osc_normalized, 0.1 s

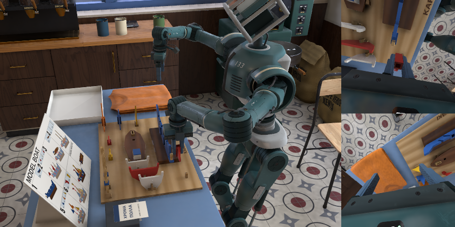R 400 -302 1115, 1 1 -100, 26 97 1, 110. L 398 194 991, 0 0 -100, -100 -4 0, 18. Base. Camera 591 1295 1809, -13 -86 -50, -99 16 -1

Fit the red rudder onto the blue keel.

[0.000, 0.000, 0.000, 0.000, 0.000, 0.000, -1.00, 0.042, -0.041, -0.004, 0.000, 0.000, 0.000, 1.00, 0.000, 0.000, 0.000]
